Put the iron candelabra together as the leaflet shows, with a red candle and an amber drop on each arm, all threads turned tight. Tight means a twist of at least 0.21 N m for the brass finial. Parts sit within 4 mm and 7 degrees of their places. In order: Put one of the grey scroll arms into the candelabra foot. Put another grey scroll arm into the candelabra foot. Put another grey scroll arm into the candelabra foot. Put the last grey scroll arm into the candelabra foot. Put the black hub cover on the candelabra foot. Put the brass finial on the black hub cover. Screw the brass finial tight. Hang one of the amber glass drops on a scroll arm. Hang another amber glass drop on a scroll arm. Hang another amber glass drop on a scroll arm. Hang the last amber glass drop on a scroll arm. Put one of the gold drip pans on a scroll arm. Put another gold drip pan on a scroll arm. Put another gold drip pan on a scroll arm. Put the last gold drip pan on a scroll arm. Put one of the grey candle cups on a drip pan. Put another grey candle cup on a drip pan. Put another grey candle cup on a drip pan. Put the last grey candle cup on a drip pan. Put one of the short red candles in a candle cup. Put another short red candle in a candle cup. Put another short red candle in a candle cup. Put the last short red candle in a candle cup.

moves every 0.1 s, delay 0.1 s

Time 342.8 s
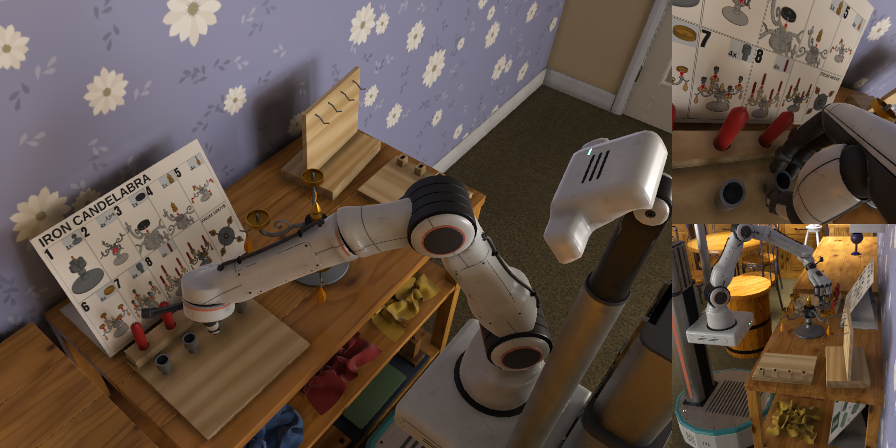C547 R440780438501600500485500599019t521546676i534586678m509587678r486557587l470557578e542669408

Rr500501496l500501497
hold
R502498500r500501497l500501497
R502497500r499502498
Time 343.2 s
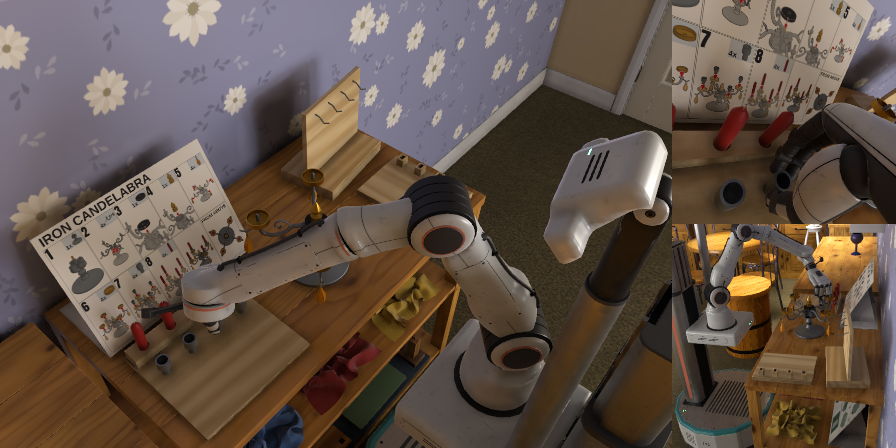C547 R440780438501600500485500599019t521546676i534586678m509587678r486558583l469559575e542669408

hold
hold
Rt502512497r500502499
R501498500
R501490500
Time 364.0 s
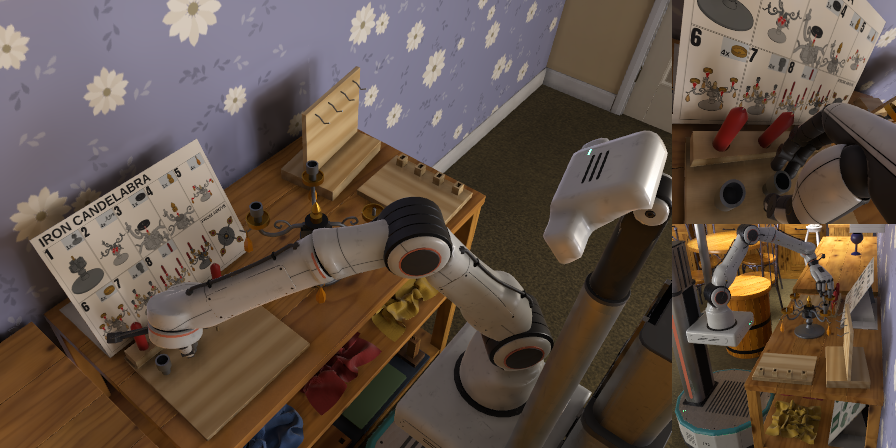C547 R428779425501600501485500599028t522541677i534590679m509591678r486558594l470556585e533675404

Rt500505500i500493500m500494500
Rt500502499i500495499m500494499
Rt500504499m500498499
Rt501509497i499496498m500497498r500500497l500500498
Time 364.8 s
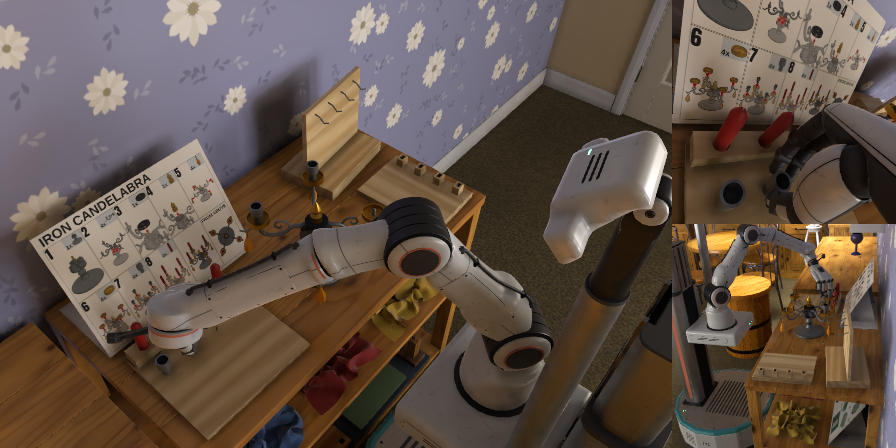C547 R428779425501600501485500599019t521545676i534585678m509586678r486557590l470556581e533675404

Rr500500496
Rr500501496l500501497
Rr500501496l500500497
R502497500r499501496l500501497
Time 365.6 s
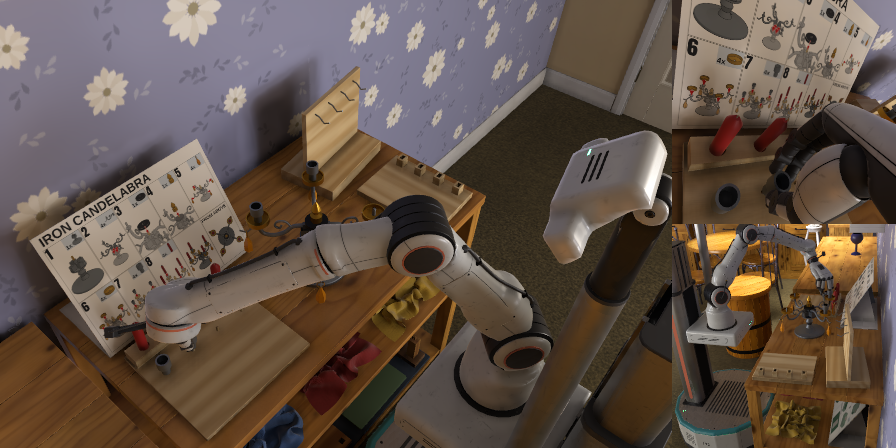C547 R428775425501600501486500599019t521545677i534585679m509586678r486559581l470558574e534674404

R531464514500516500500
R540465519500521500500
R545467522500524500500
R547469523500525499500
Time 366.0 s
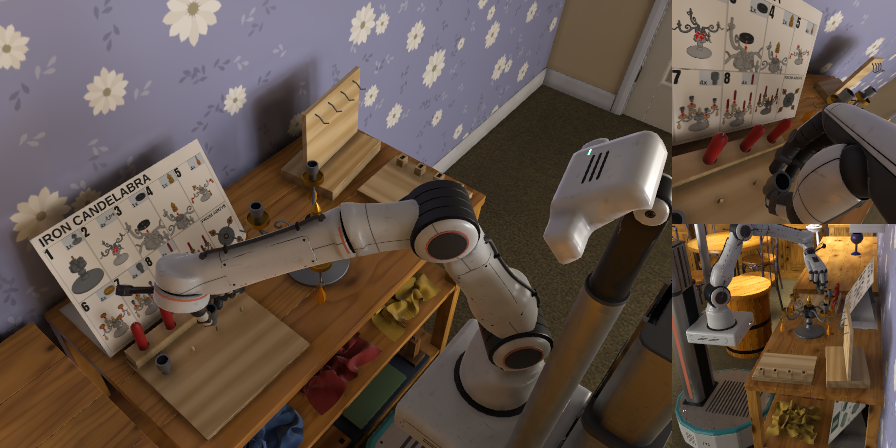C547 R440761431500600500508500600019t521545677i534585679m509586678r486560580l469559572e542669406

R548472522500526499500
R549473523501527499500
R550474524501527498500
R551476524500527498500
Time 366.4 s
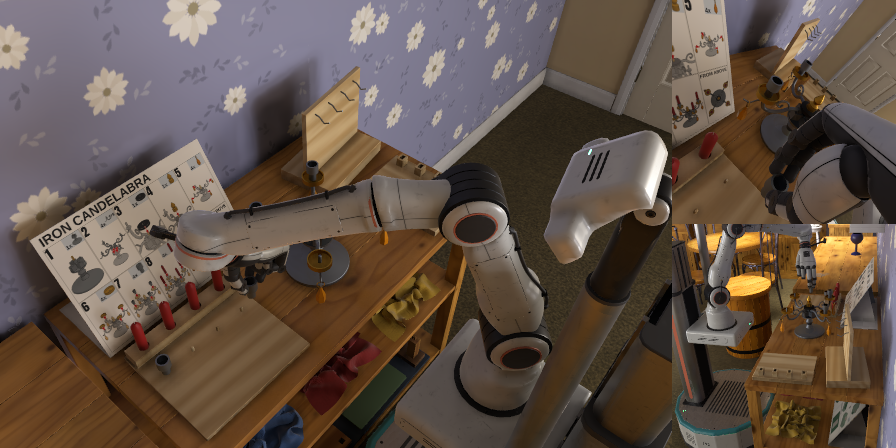C547 R463747442498600501550500587019t522545677i534585679m509586678r486560580l469559572e553663409

R551478525500528498500
R550480524501527498500
R546484522501525498500
R540488519500522498500
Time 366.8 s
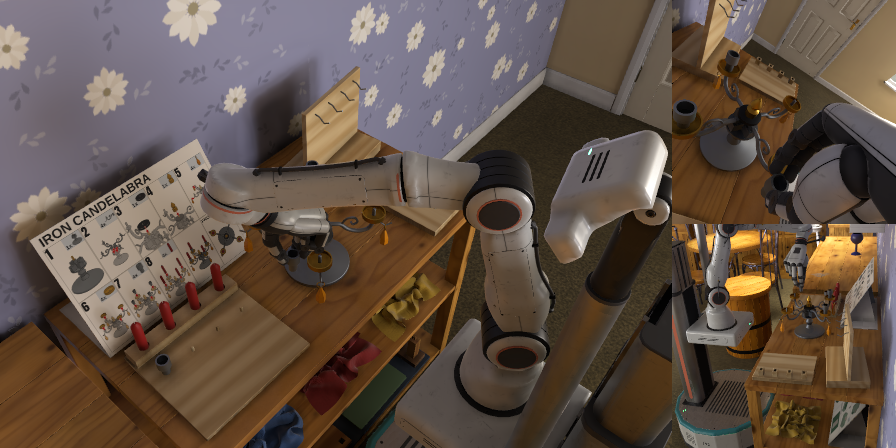C547 R485737452499600501580500560019t522545677i534585679m509586678r486560580l469559572e563660412

R528495514500515498500
R518501509501509498500
R509502504501505498500
R504501501
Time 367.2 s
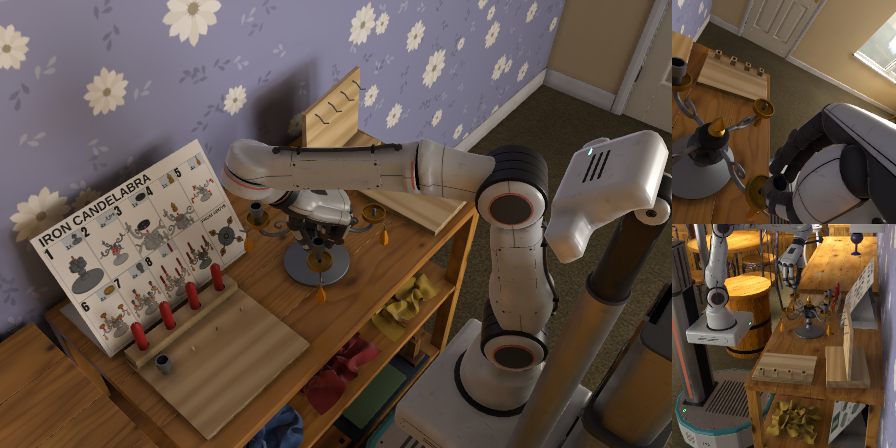C547 R495735456499600502590500544019t522545677i534585679m509586678r486560580l469559572e568659414

Rm500495498r499501500
R501500501500500499500
hold
hold
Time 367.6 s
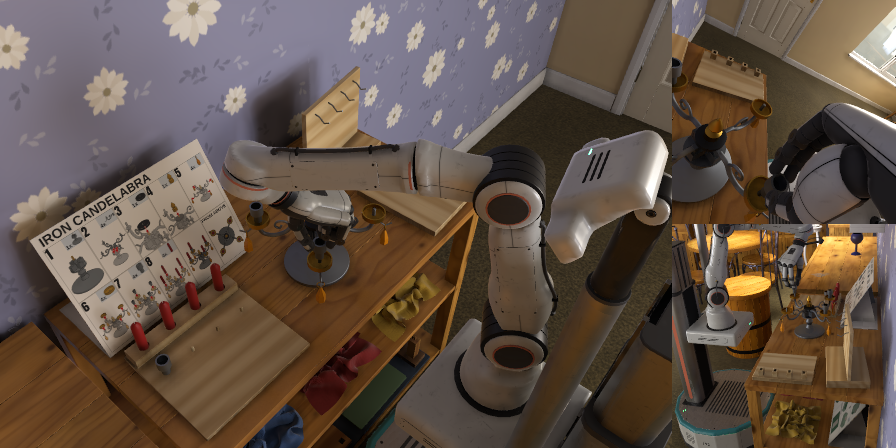C547 R496736457501600502591498542019t522545677i534585679m509586678r485561580l469559573e567659414

hold
R501498500502500500500
R501498499504500499500
R501500499504500499500
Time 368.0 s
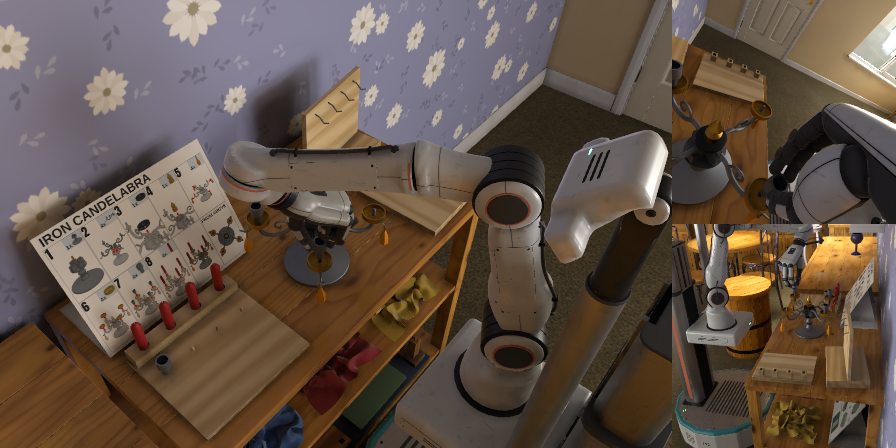C547 R495736457501600504591497542019t522545677i534585679m509586678r485561580l469559573e567659414

R501502500
R502503501
R502503501
R501503500
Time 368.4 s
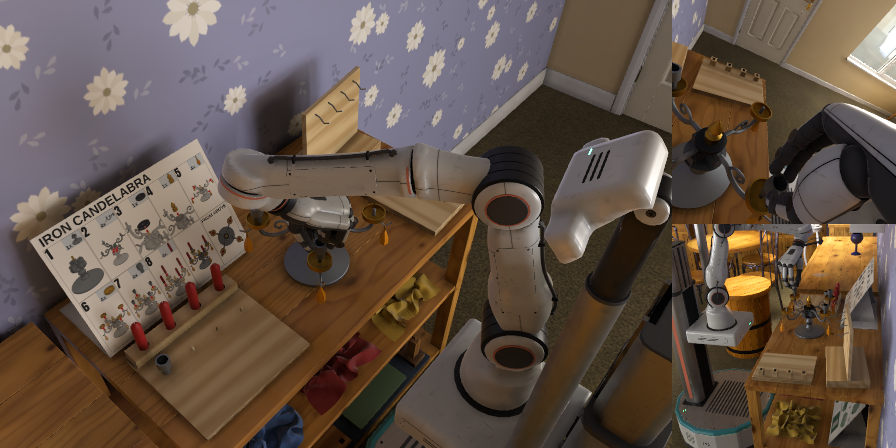C547 R496737457502600507591495542019t522545677i534585679m509586678r485561580l469559573e567659414

R501504500
R501505500
R501505501
R501504501
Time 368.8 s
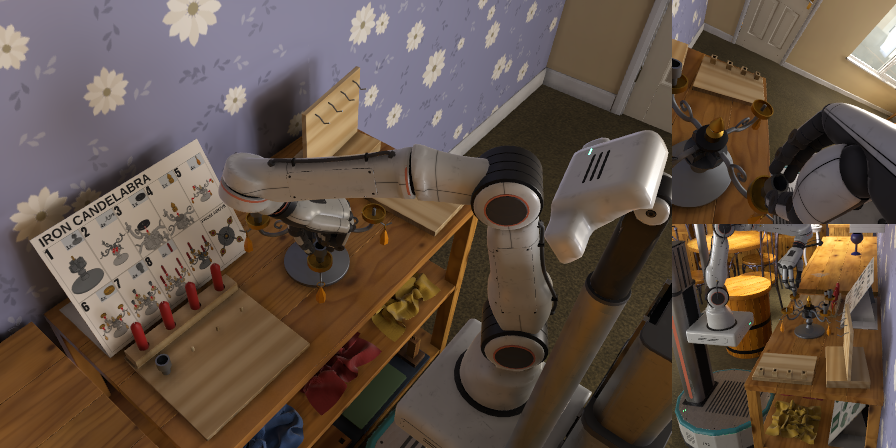C547 R496739457502600507591495542019t522545677i534585679m509586678r485561580l469559573e566659414

R501503501
R501502500
hold
hold
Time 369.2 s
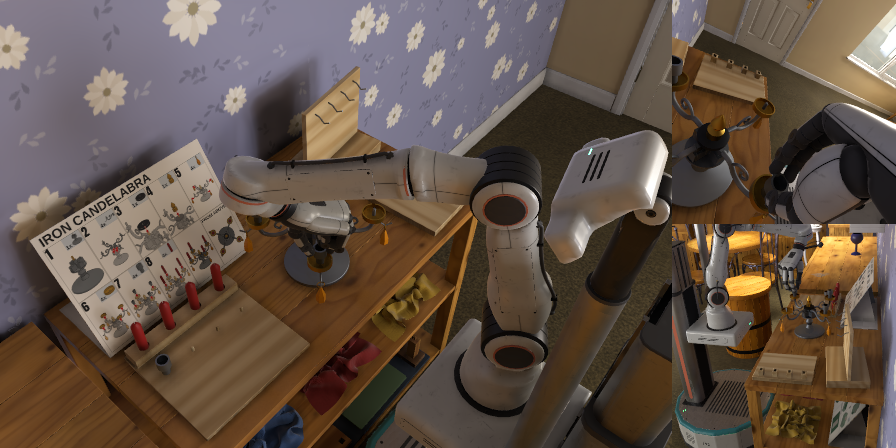C547 R496741457502600507591495542019t522545677i534585679m509586678r485561580l469559573e566659414

hold
Rt500507498i499496498m500498499
Rt499500500i500499500m500499500
Rt500499500i500501500m500501500
Rt500499500i500502500m500502500
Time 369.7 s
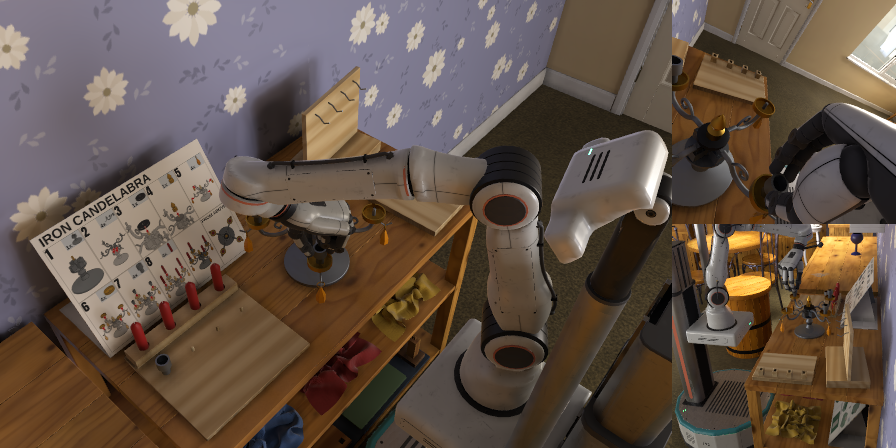C547 R496741457502600507591495542021t521544677i534585679m509586678r485561580l469559573e566659414

Rt501499500i500503500m500502500
Rt501498500i500503500m500503500
Rt500493500i500510500m500508500r500499502l501498503
Rr500497509l501497505
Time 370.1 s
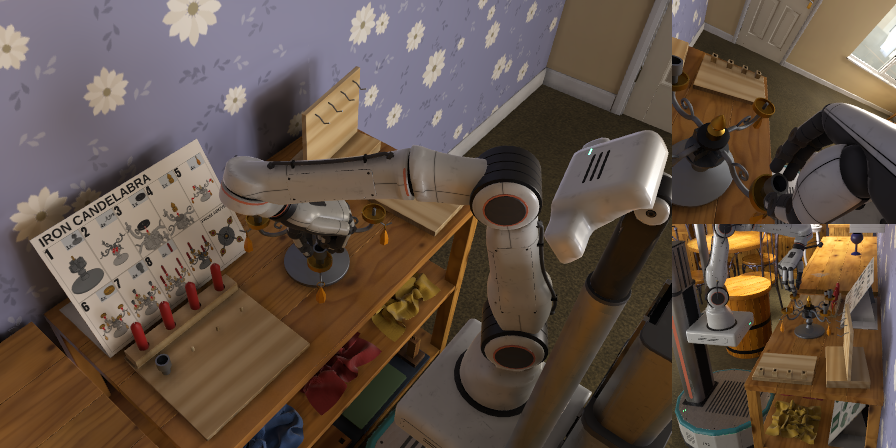C547 R496741457502600507591495542027t522541677i534589679m509590678r485561580l469559573e566659414

Rt500497500i500505500r500499507l501497508
Rr500499504
Rr500500503l500500504
Rr500500503l501500503
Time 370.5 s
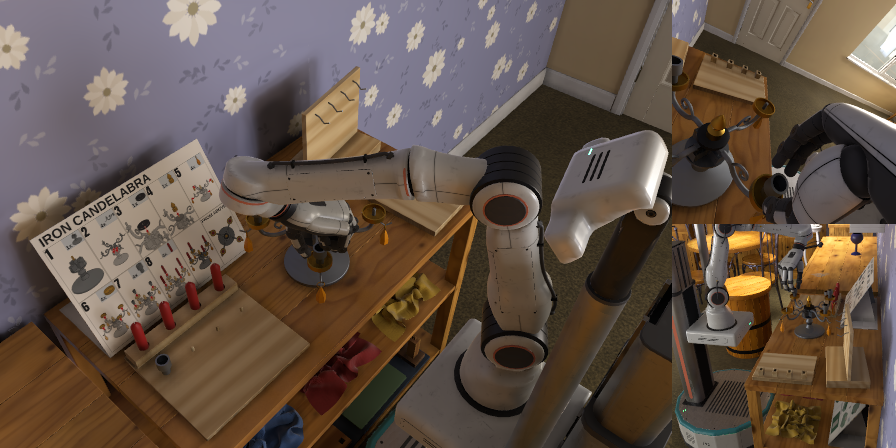C547 R496741457502600507591495542038t521536677i534596679m509596678r485558588l469556580e566659414

R501495500r500500503
R501486500r500500503l501500502
R500482499500499500500
R497483498500498500500r500499502
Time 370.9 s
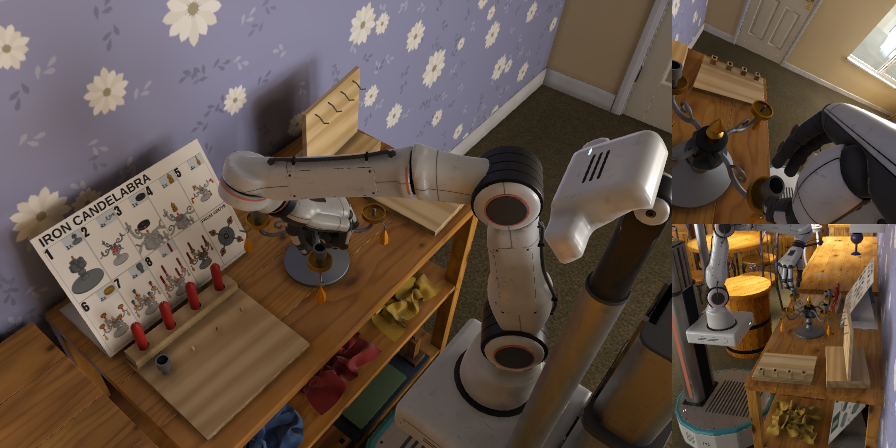C547 R496737457502600507590495542038t521537677i534596679m509596678r486558592l470556584e566659414

R489489494499495500500
R479494488499489500500r500499501
R467499481499484500500
R458503474499480501500
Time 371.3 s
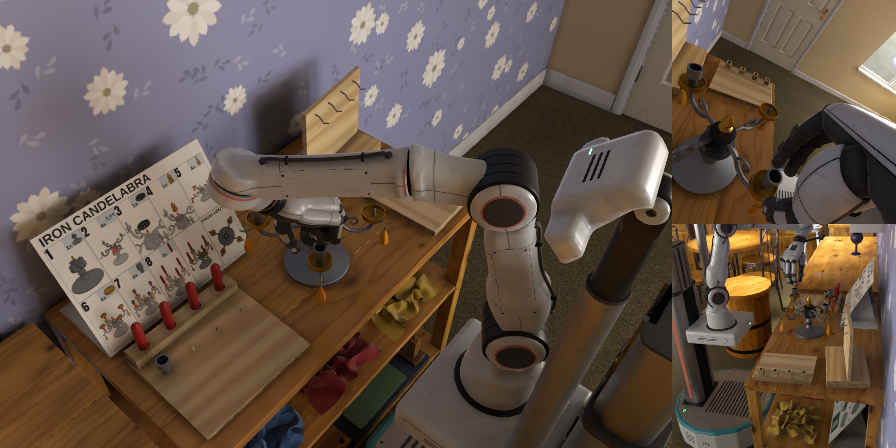C547 R488733453502600506585495553038t522537677i534596679m509596678r486557594l470556584e565659413

R452506472499477501500
R451508471499476501500
R451510471499476501500
R450511471498476501500
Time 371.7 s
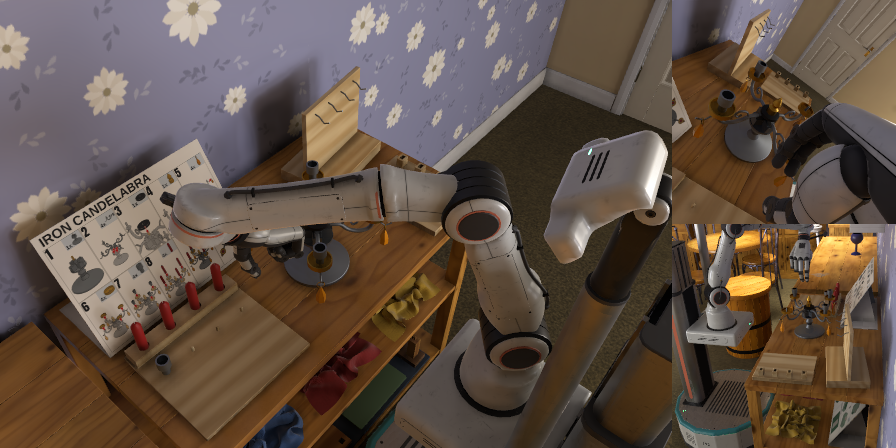C547 R467736441501600505562496578038t522537677i534596679m509596678r486557594l470556584e554663410

R451513472498476501500
R452515472498476502500
R452518472498477502500
R453520472498478502500
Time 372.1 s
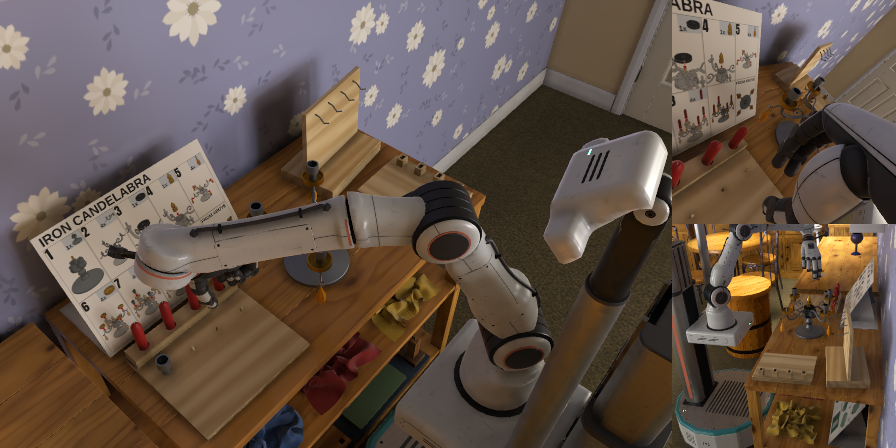C547 R445743428502600502530497595038t522537677i534596679m509596678r486557594l470556584e543669405

R454523473498478502500
R456527474498478502500
R462532478499481502500
R469535482499485502500
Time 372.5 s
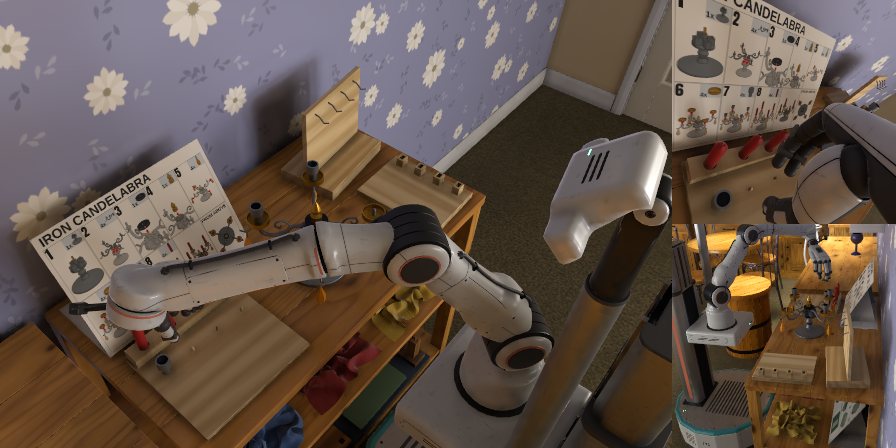C547 R427753418503600501502499600038t522537677i534596679m509596678r486557594l470556584e532676401

R479533487499489502500
R490525494499494502500
R497515499
hold
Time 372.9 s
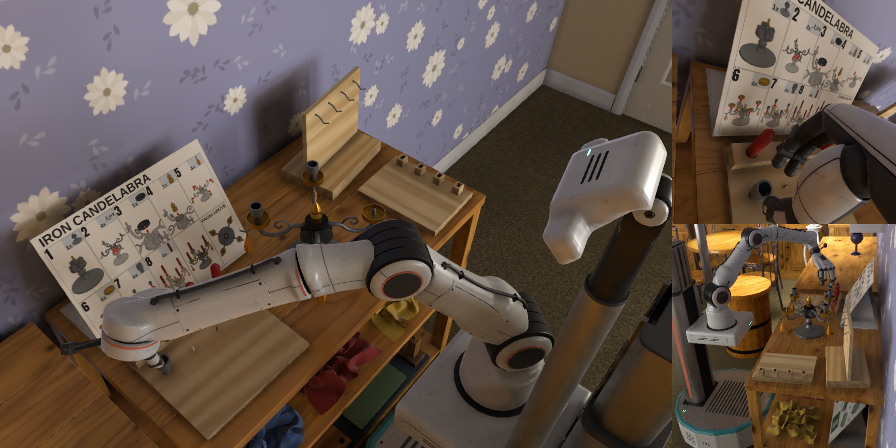C547 R417768412502600501485500599038t522537677i534596679m509596678r486557594l470556584e526682398

hold
hold
hold
R501507500
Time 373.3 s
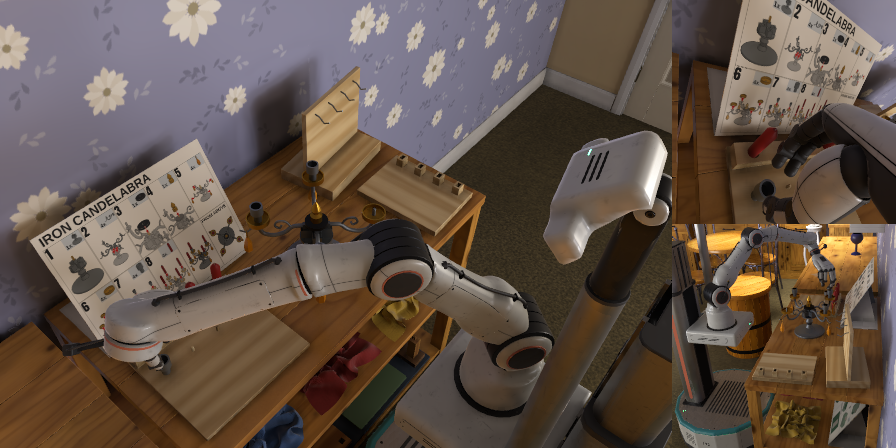C547 R417768412501600500485500599038t522537677i534596679m509596678r486557594l470556584e526682398

R501514500
R501519500
R502517500
R502515500
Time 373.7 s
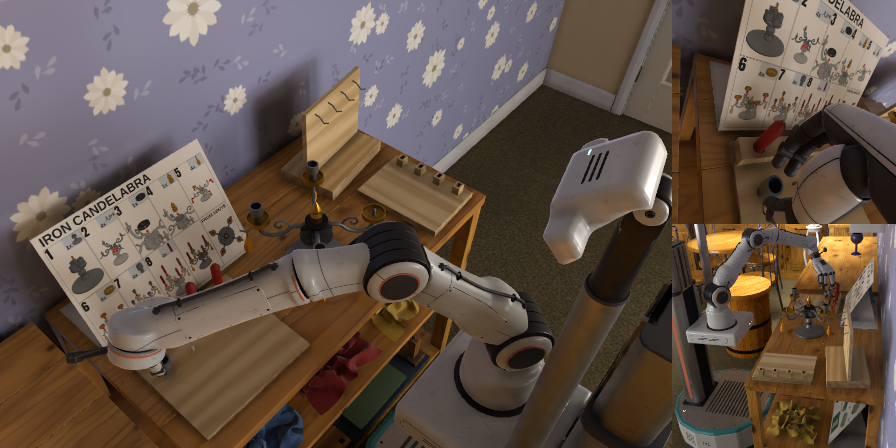C547 R416775412501600500485500599038t522537677i534596679m509596678r486557594l470556584e525683398

R501511500
R501505500
hold
hold
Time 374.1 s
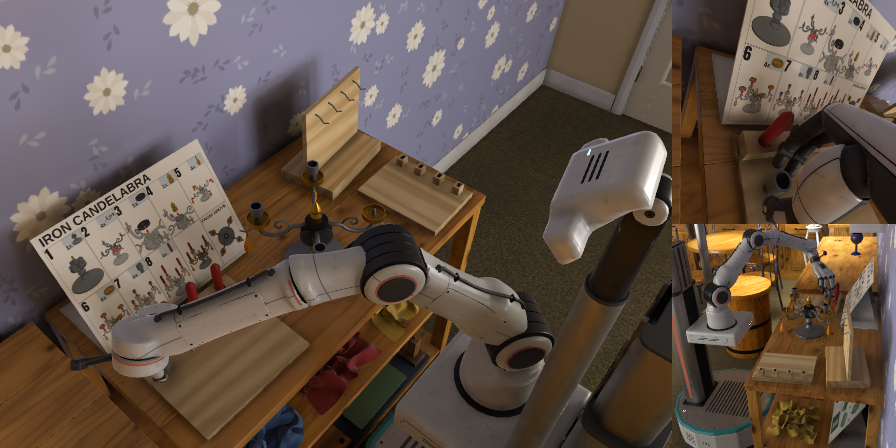C547 R417779412501600500485500599038t522537677i534596679m509596678r486557594l470556584e523684398

Rt500504500i500495500m500497500
Rt500506500i500493500m500495500
Rt500506500i500492500m500495500
Rt500505500i500492500m500495500
Rt500505500i500492499m500495500
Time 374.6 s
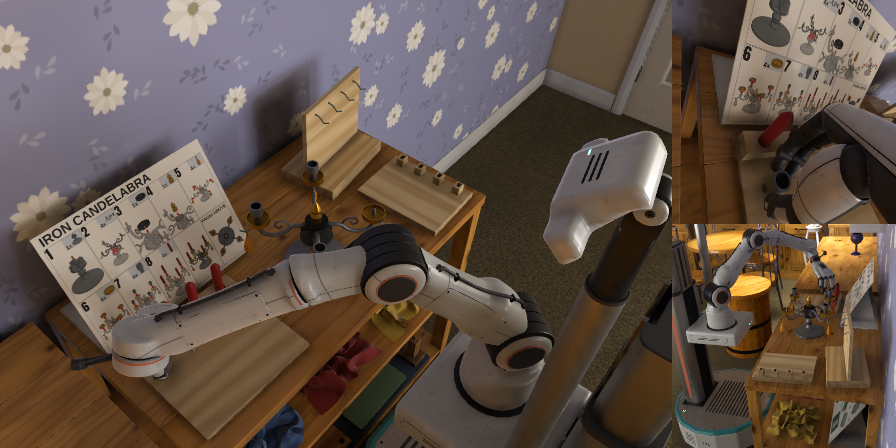C547 R417779412501600500485500599027t522542677i534589679m509592678r486557594l470556584e524684398

Rt500502500i500497499m500495500
Rt500500499m500495500
Rt500505498i499496499m500499499
Rt501510498i499494499m500498499r500500498l500500498
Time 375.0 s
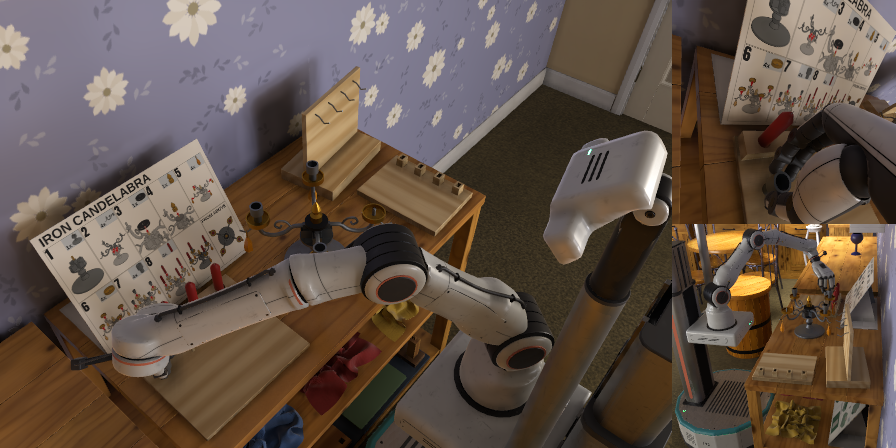C547 R417779412501600500485500599022t521543677i534585679m509587678r486557594l470556584e524684398

Rt501513497i499493498m500497498r500500496l501500496
Rr500500496l501501496
Rr500500496l501501496
Rr500500496l501501497
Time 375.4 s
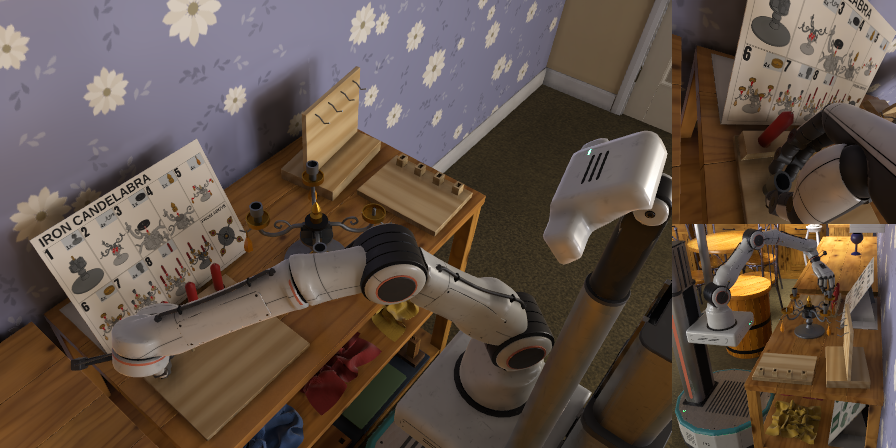C547 R417779412501600500485500599020t521545677i535584679m509587678r486557591l470556581e524684398

Rr500501496l501501497
Rt502510498r500501496l500501497
R501497501
R501490501r500501496l500501497
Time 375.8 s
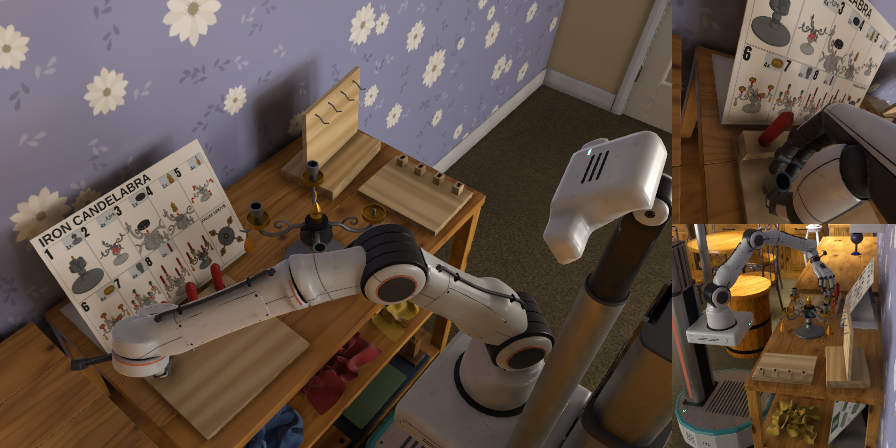C547 R417779412501600500485500599020t521545677i535585678m509587678r486558585l470558577e524684398

R503481501
R511472507500503500500r500501497l500501497
R520467514500505500500t502511497i498493498m499496498r499502498
R530465522499507500500t502513497m499495498
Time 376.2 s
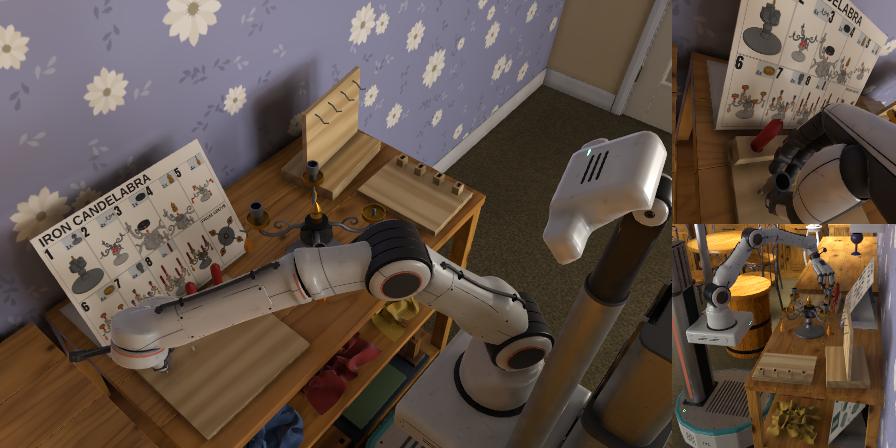C547 R418772413501600500487500599020t521545677i535584678m509587678r486558581l469559573e526682399

R538463527500509500500t502514497i498492498r499502499
R542464531500510500500t502514496i498491497m500495498
R543466532500510499500
R543469532500511499500m500494498
